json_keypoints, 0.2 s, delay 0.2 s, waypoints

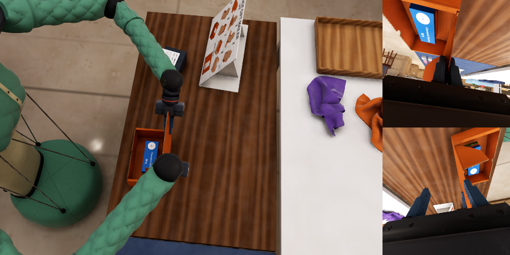R 786 -135 288, 0 32 -95, -100 3 0, 70. L 734 57 167, -1 -70 -71, 100 -1 -1, 7. Base. Camera 883 -520 1480, -4 42 -91, 99 10 0
{"right": {"points": [785.8, -173.4, 402.1, 831.3, -136.2, 288.2, 741.5, -133.6, 288.6]}, "left": {"points": [735.3, 141.6, 252.0, 747.4, 56.8, 166.8, 720.3, 57.1, 167.0]}, "base": [0.0, 0.0, 0.000]}

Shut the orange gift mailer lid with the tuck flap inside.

{"right": {"points": [786.0, -64.8, 410.3, 830.7, -61.0, 290.2, 740.8, -58.4, 290.5]}, "left": {"points": [734.9, 138.9, 251.5, 743.5, 53.7, 166.8, 723.2, 54.1, 166.8]}, "base": [0.1, 0.0, 0.001]}
